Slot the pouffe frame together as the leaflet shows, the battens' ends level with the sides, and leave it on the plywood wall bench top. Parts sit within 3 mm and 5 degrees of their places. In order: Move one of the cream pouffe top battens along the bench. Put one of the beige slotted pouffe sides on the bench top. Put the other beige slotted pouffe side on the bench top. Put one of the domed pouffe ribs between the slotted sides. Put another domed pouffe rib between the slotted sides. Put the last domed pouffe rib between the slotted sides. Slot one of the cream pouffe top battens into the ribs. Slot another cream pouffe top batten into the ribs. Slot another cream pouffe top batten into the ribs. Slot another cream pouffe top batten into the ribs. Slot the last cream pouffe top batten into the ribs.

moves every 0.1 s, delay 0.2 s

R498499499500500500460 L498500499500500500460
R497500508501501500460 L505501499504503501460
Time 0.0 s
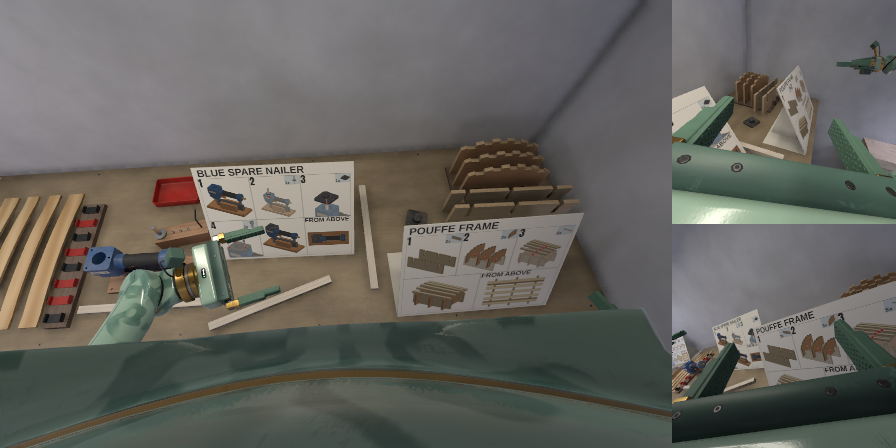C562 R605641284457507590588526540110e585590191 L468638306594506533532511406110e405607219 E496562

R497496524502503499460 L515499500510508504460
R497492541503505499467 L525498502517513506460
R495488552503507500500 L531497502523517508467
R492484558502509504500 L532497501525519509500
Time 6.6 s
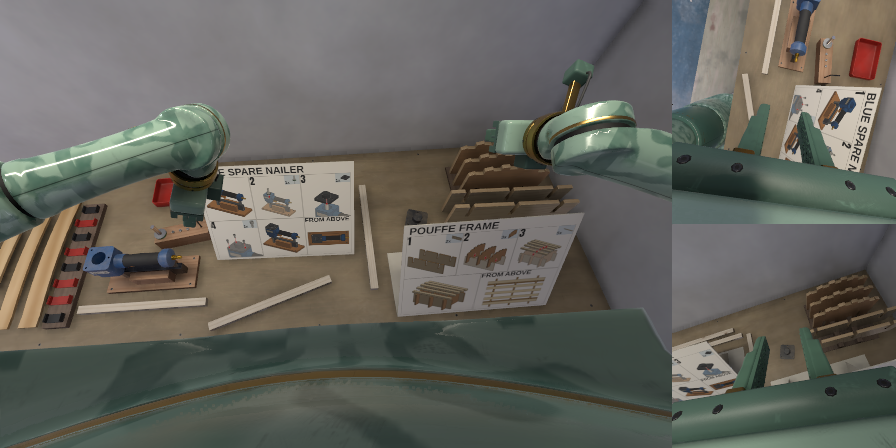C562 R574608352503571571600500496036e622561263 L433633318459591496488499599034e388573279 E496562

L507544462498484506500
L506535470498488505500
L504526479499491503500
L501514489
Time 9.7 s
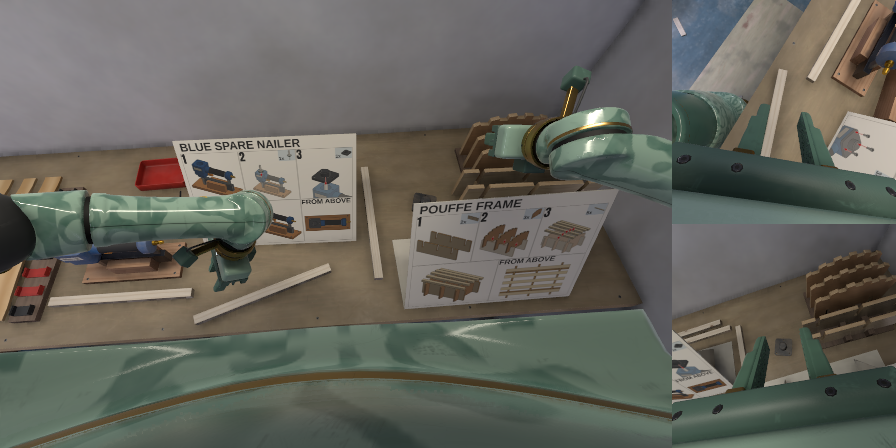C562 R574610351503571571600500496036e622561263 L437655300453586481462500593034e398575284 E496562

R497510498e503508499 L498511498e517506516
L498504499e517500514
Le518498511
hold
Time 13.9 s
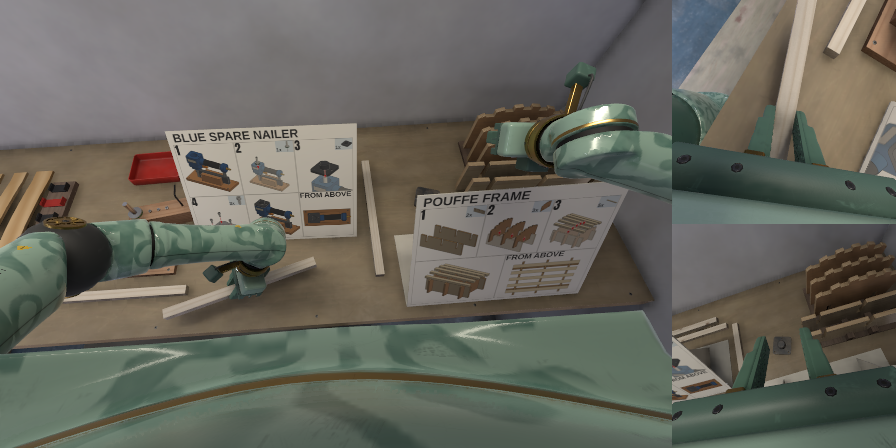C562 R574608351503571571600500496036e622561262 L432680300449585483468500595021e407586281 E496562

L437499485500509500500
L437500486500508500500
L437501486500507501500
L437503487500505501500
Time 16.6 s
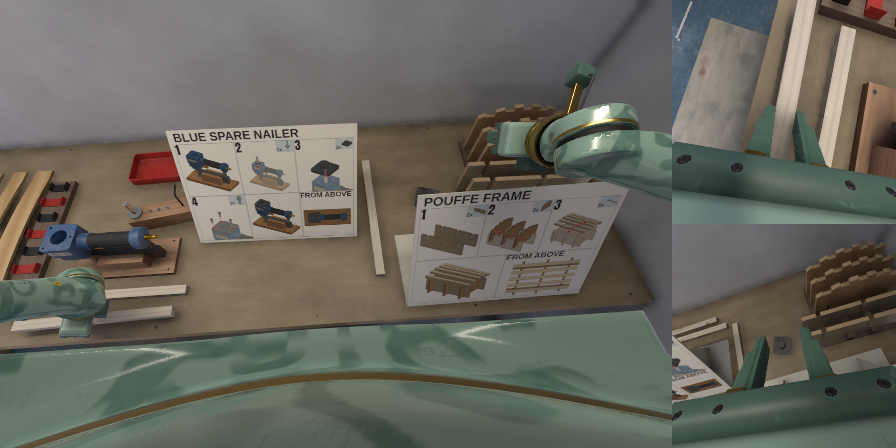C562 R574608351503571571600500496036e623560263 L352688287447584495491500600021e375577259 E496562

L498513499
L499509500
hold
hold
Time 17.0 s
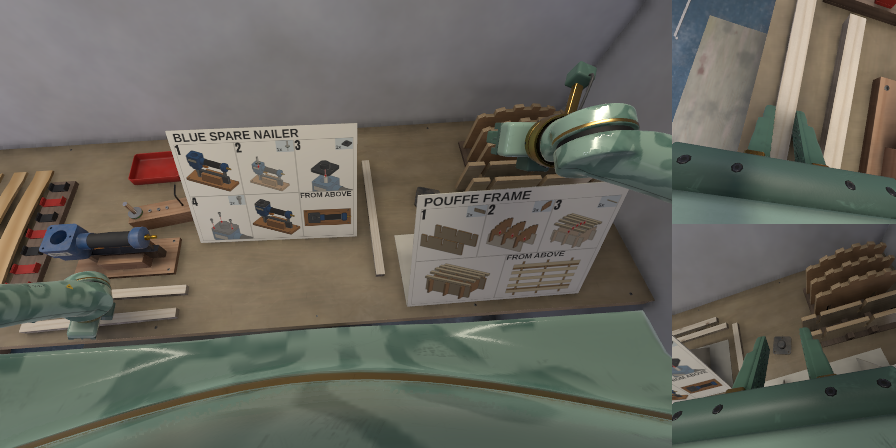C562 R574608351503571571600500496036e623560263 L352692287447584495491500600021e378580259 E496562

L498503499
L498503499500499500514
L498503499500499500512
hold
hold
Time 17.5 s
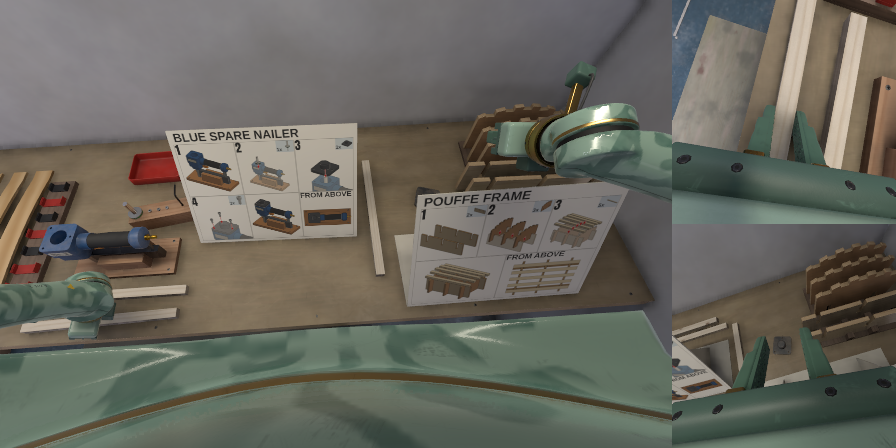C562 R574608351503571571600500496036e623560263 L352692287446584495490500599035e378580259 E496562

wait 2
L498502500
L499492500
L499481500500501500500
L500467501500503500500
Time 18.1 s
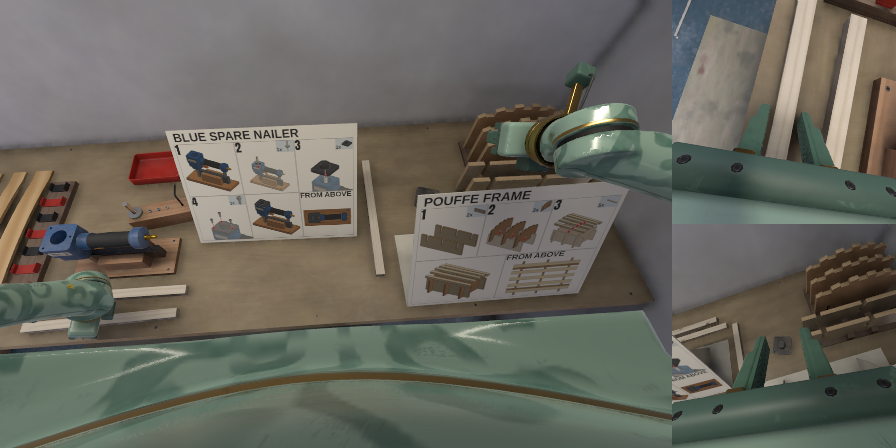C562 R574608351503571571600500496036e623560262 L353690287446584495490500599033e377579259 E496562

L502459504500507500500e475462496
L507459509500514500500e479464495
L513464512500521501500e485471495
L518469515500524501500
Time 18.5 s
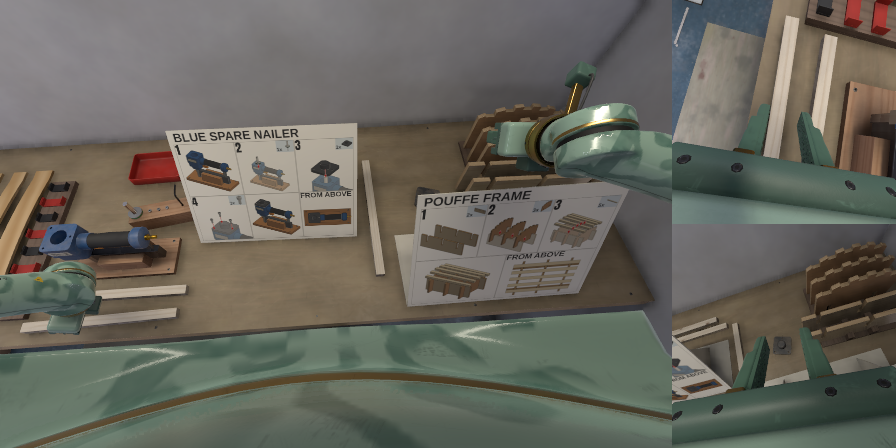C562 R574608351503571571600500496036e623560263 L355674289446584501501500600033e367565255 E496562

L521470516501524500500
L524470517501524500500
L527469517500525500500
L531468517500525501500
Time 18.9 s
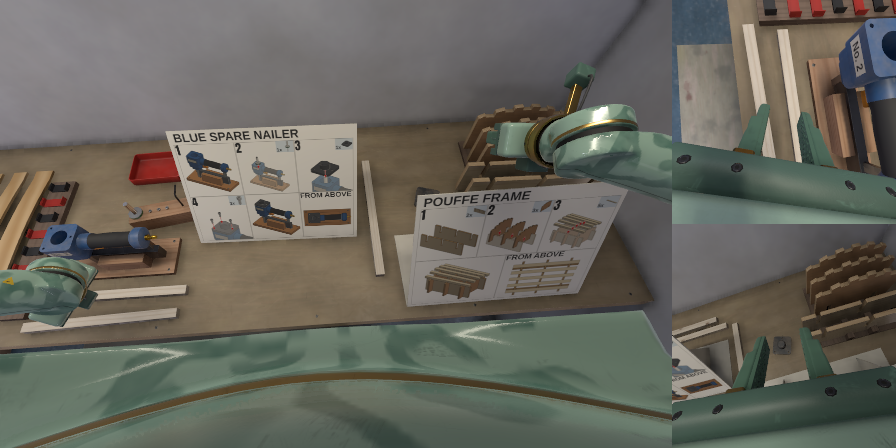C562 R574609351503571571600500496036e622561263 L364660296449584520535499594033e361556249 E496562

L533467517501524501500
L533469515501523501500
L530472513501521501500
L524478509502517501500
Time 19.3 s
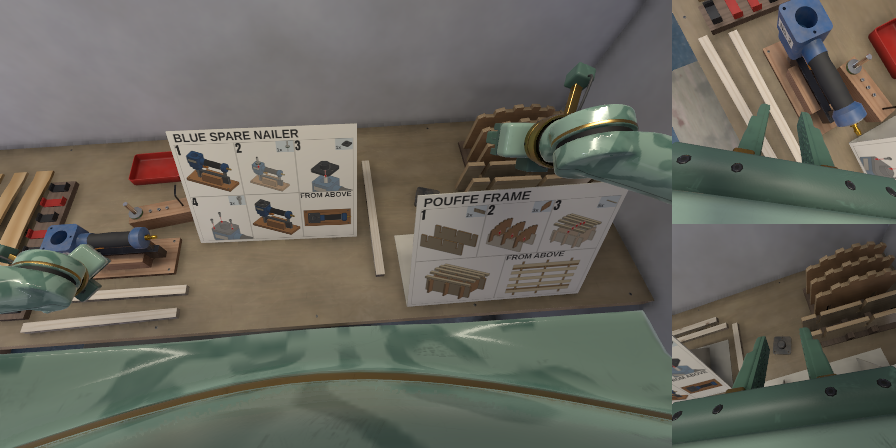C562 R574609351503571571600500496036e622561263 L378645303458583536565500576033e358550245 E496562

L516486506502512500500
L507494503501506500500
hold
hold
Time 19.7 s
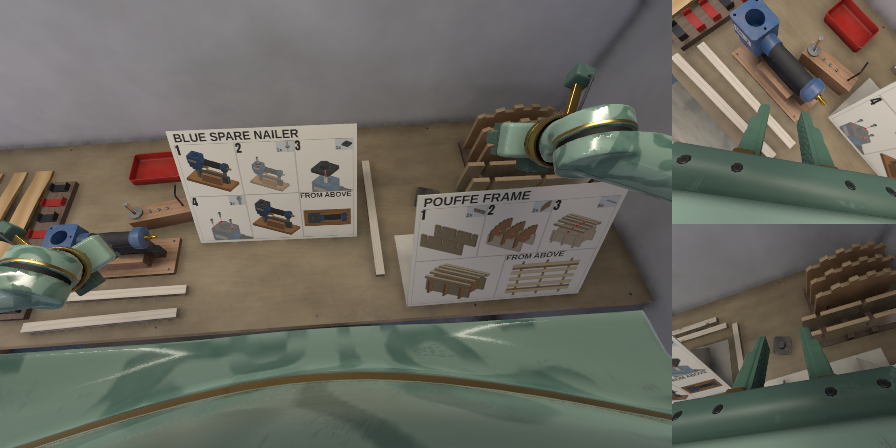C562 R574608351503571571600500496036e622561263 L386638306464582545578500563033e358548243 E496562

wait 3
L497502499
hold
hold
L497502499
hold
hold
B499497506
B497492517
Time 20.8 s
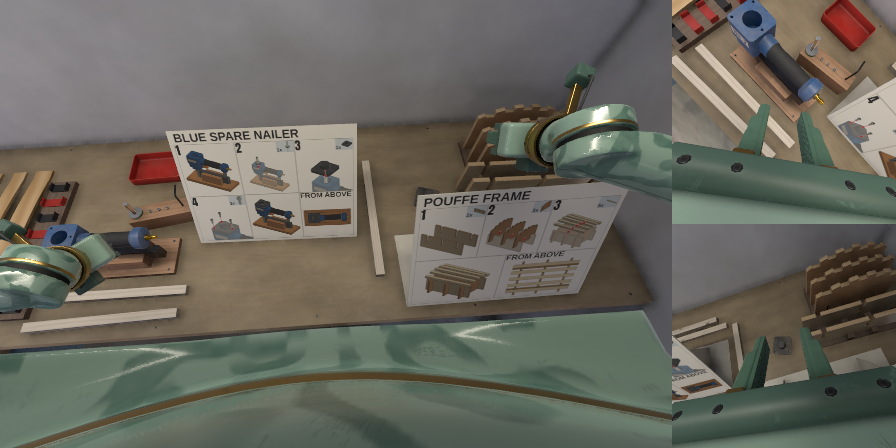C562 R574608351503571571600500496036e622561263 L386638306465582545578500563033e358547243 E496562

B495487529
B493481540
B491476551
B490472560
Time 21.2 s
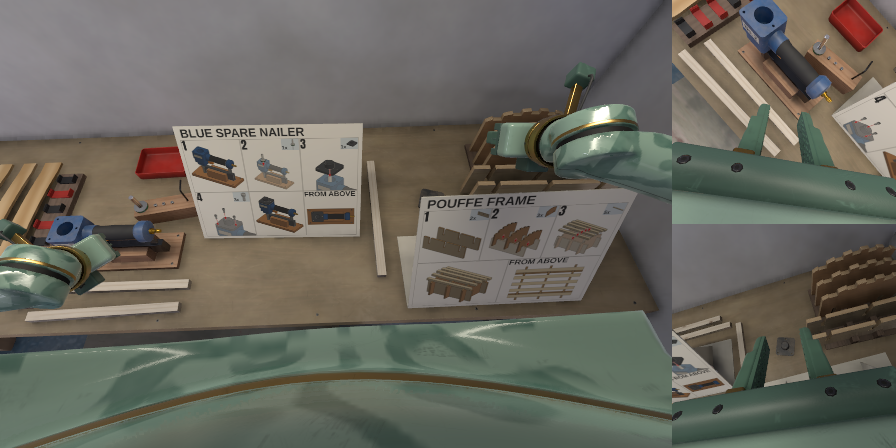C562 R574608351503571571600500496036e623561265 L386638306465582545578500563033e359547240 E496562

B489467568
B489464574
B489462579
L498502500 B488461580
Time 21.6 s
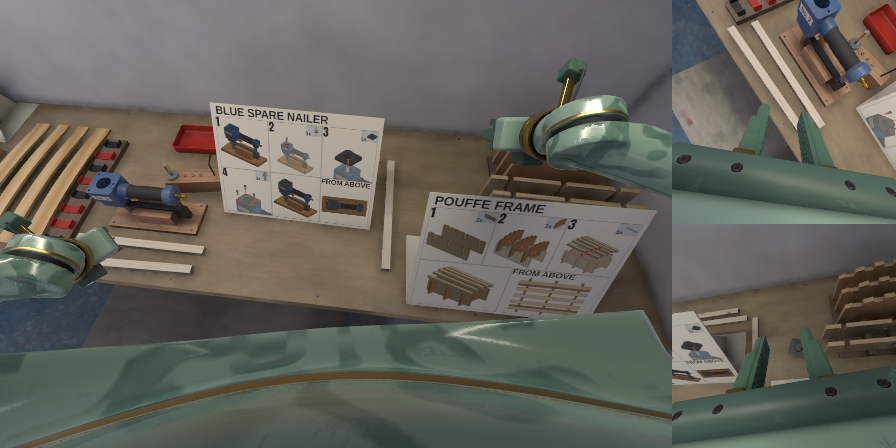C561 R574608358503570571600500497036e621563278 L386637313465582546578499563033e360548251 E496562

B487462580
B487463579
B489464575
B490467569
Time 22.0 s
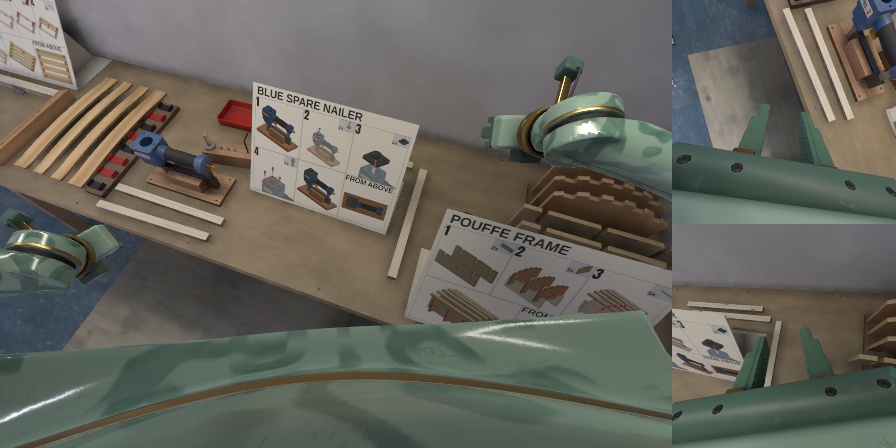C561 R574608358503570571600500497036e621563278 L386637313465582546578499563033e360548251 E496562

R499502504 L498504503 B490470562
B491475553
B492480543
R497502503 B494485532
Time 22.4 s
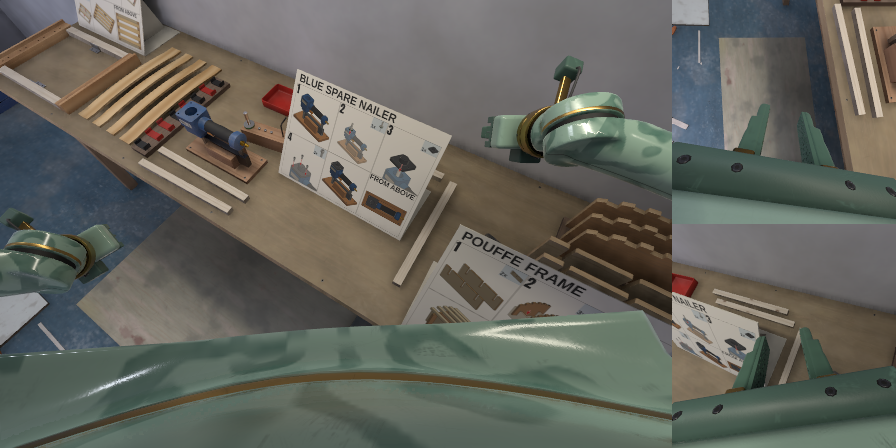C561 R573608358503571571600500497036e620563275 L386637313464582545578499563033e358548251 E496562

B497490520
hold
hold
hold
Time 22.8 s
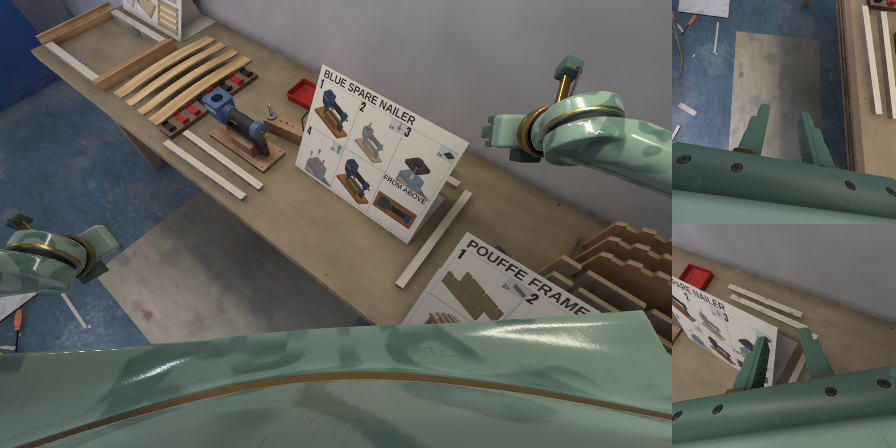C561 R573608358503571571600500497036e619563273 L386637313464582545578499563033e358548254 E496562

hold
hold
hold
hold
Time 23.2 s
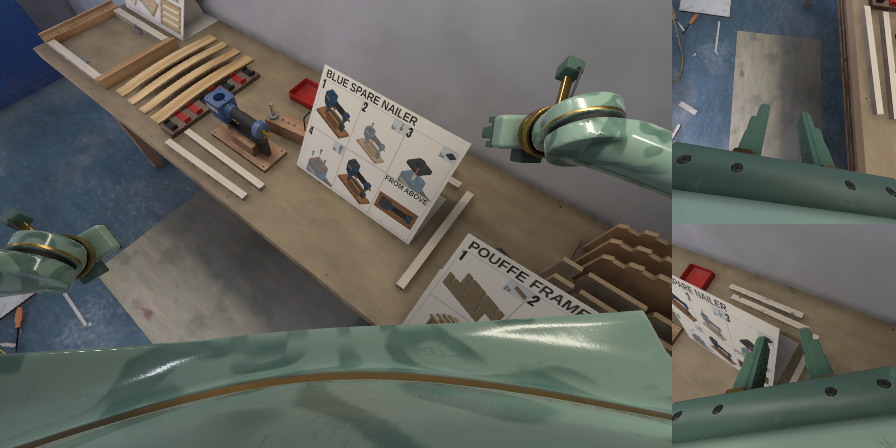C561 R574608358503571571600500497036e620563273 L386638313465582545578499563033e358548254 E496562

hold
hold
hold
R498500502 L498502502
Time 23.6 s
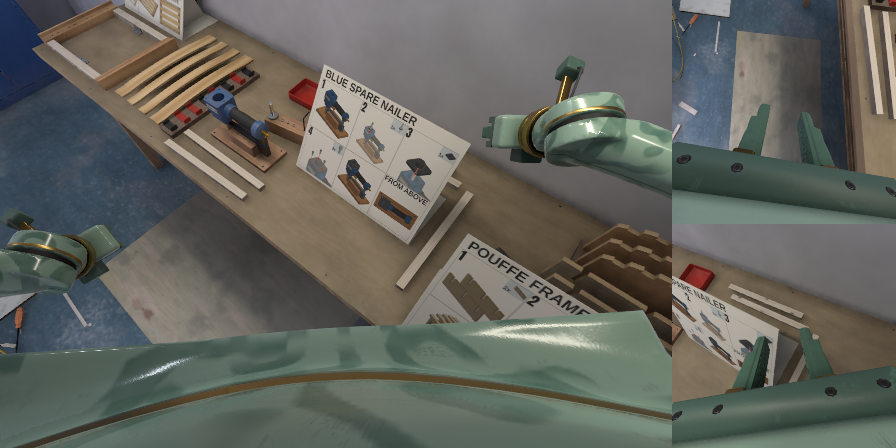C561 R574608358503571571600500497036e620563273 L386638313465582545578499563033e358548254 E496562

R497500502e512482488
Re514474491
Re514470492 L497503501
Re513470492
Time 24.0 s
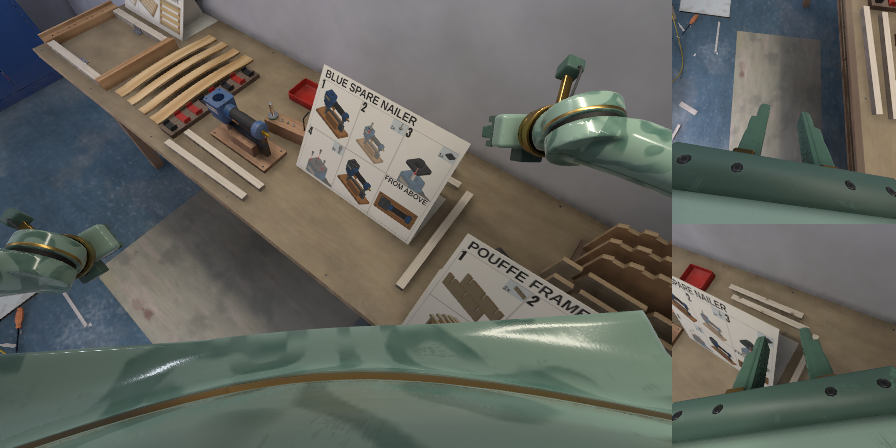C561 R573608358503571571600500497036e620560275 L386637313465582545578499563033e358548254 E496562

Re512472492
Re512474491
Re511476490
Re510477490
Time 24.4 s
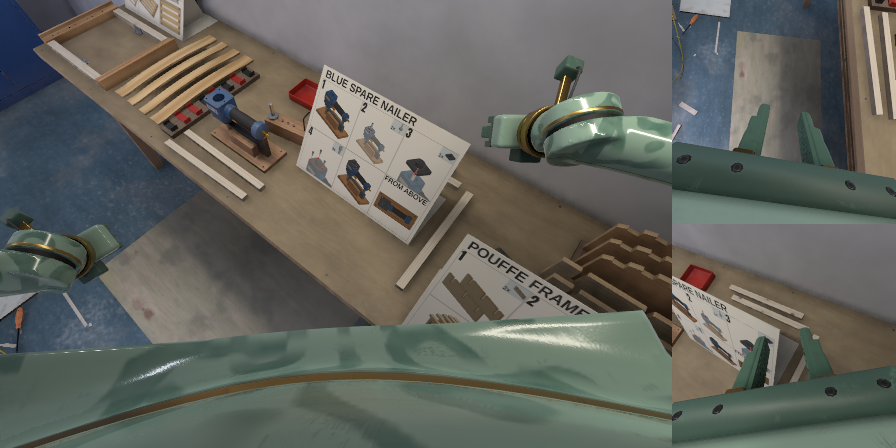C561 R574608358503571571600500496036e621552278 L386637313465582545578499563033e358548253 E496562

Re509479490
Re509479490
Re509481489
R498501502500499499500e508480490
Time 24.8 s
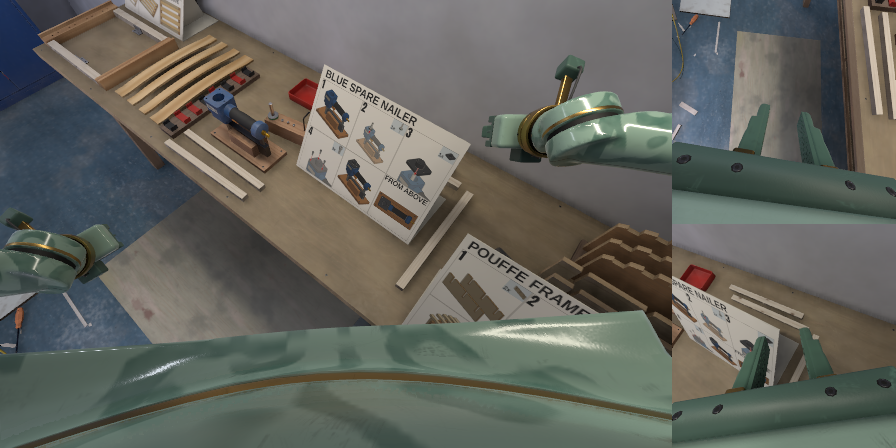C561 R574608358503571571600500496036e621545281 L386637313465582545578499563033e358548254 E496562

Re508485488
hold
hold
R499501501
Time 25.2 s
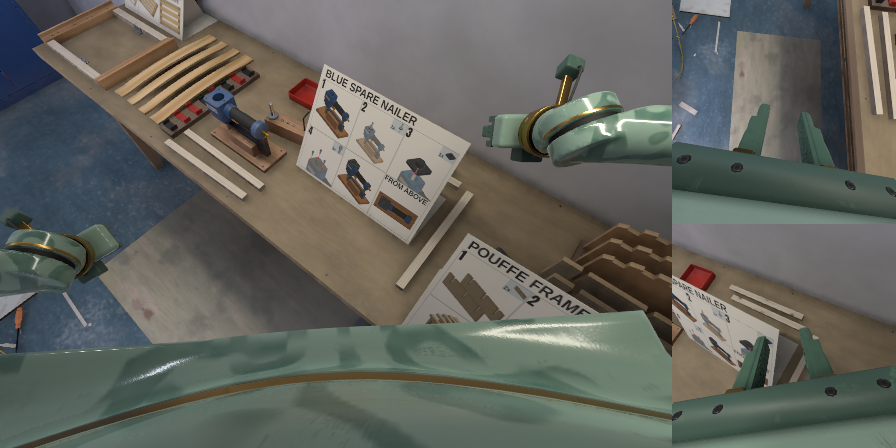C561 R574608358502570571600499497036e621540283 L386637313465582545578499563033e358548253 E496562

hold
hold
R504503499498504500500
R512506494497510500500
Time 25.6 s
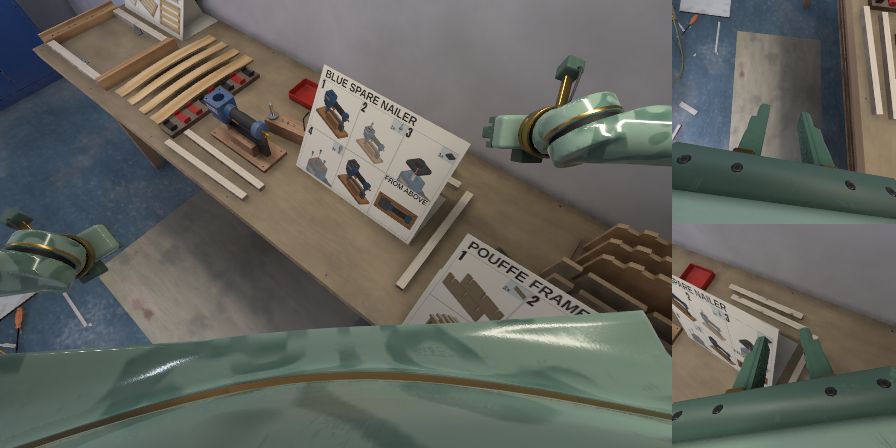C561 R574608358502570571600499497036e621540283 L386637313465582545578499563033e358548254 E496562

R521509487496517501500
R528512481495522501500
R532513478493525502500
R532513477493526502500
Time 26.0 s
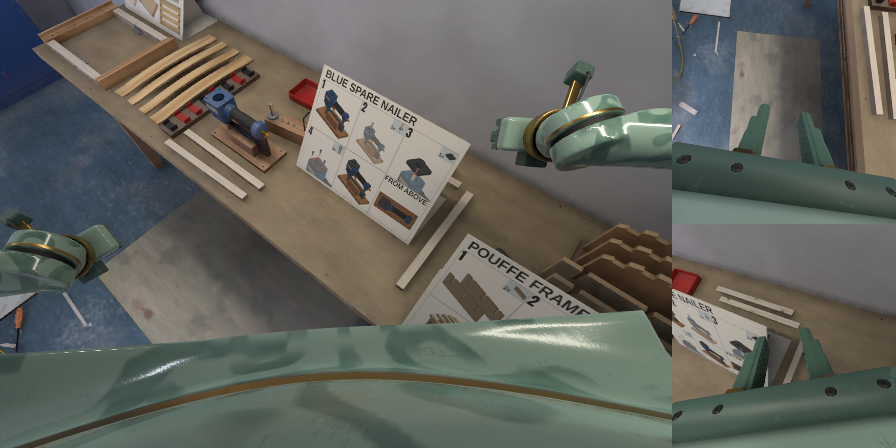C561 R581610353514574566598500480036e622541281 L386637313465582545578499563033e358548253 E496562

R531513476494526502500
R529514475495526502500
R528514474495526503500
R527514473496526503500
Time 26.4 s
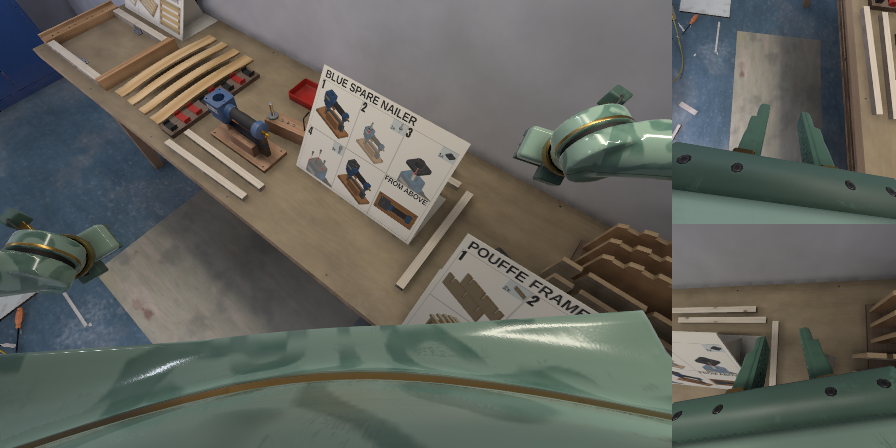C561 R595615343533579551584500446036e624541277 L386637313465582545578499563033e358548253 E496562

R526513472496527503500
R524513472497527502500
R524513472498527502500
R524514471498527502500
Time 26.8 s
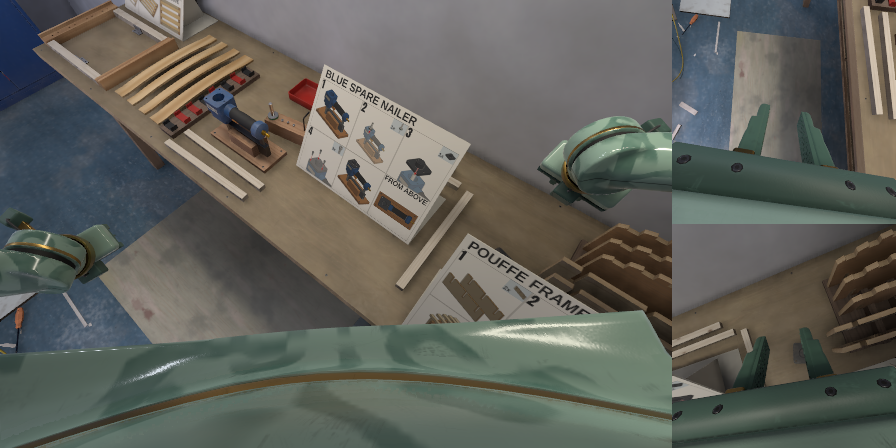C561 R606620331544583533559501419036e626542273 L386637313465582545578499563033e358548254 E496562

R523513471498527503500
R522513471499526502500
R521513471499526502500
R521513472499526502500
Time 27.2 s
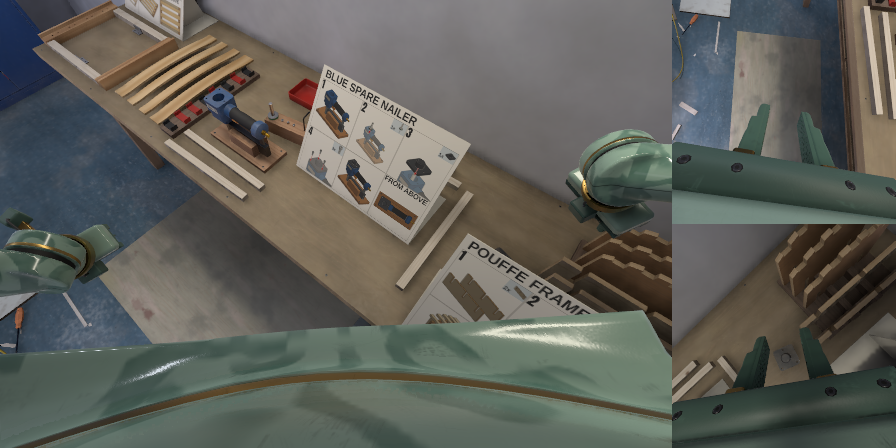C561 R617626318550586513524500403036e627542268 L386637313465582545578499563033e358548253 E496562

R520512472500526502500
R520512471500526502500
R520512471500526502500
R519513472500527502500
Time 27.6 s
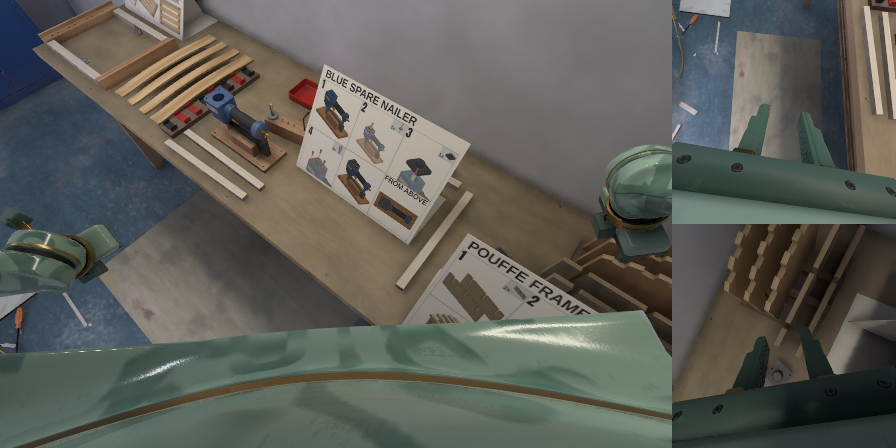C561 R627631305548587494486501401036e629541262 L386637313465582545578499563033e358548253 E496562

R518512473500526502500
R517511474500524502500
R514510478501520501500
R510508484501515501500
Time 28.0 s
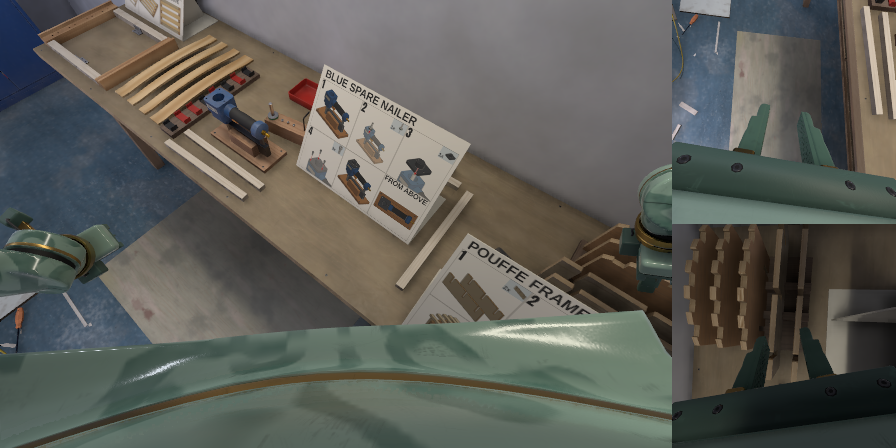C561 R636636293540589477450500413036e631540257 L386637313465582545578499563033e358548253 E496562

R504504492500509501500
R500502498499504500500
hold
hold
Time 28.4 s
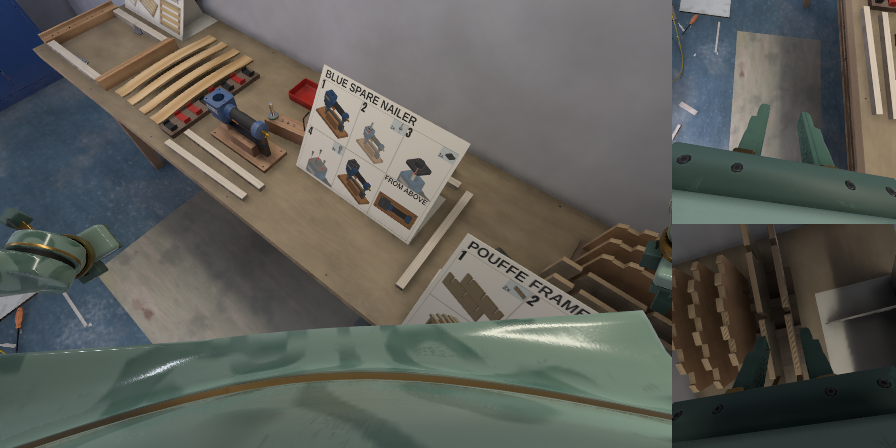C561 R640639287534590471435500424036e631540255 L386637313465582545578499563033e358548254 E496562

R497500501
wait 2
R497500503
R497500504
hold
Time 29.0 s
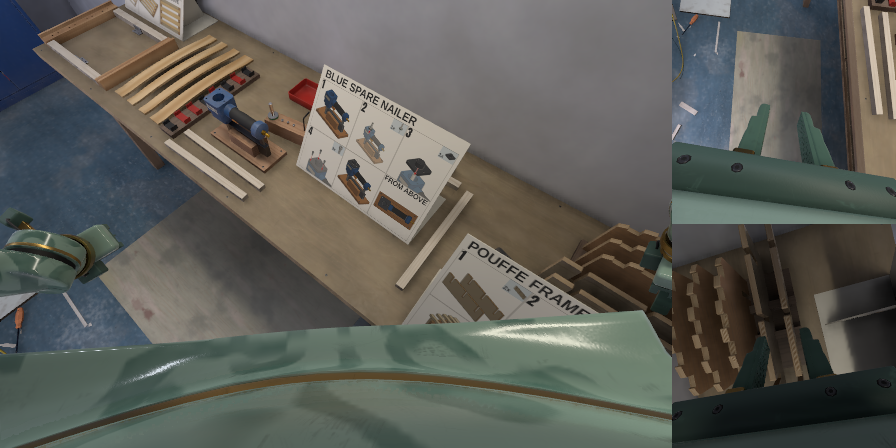C561 R641639287534589471434500425036e631540255 L386637313465582545578499563033e358548254 E496562

hold
R500514497
R504529493500500500500
R508540489
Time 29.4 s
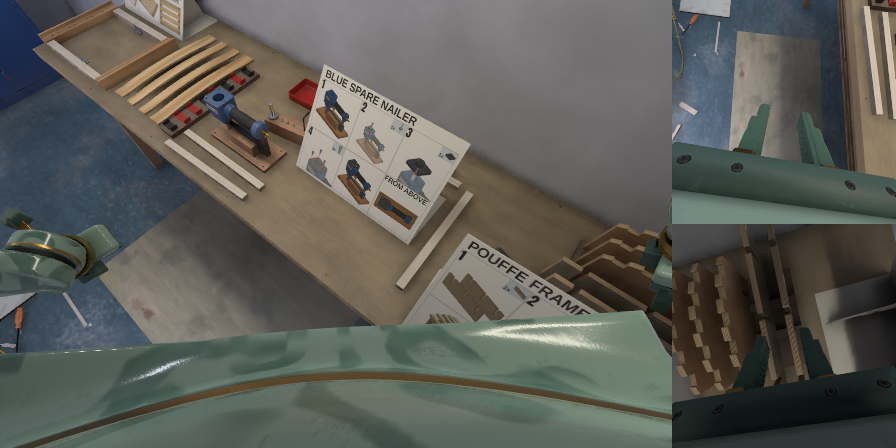C561 R641641287534589471434500425036e631540256 L386637313465582545578499563033e358548254 E496562

R509545489
R506545491
R502541494
R499537498
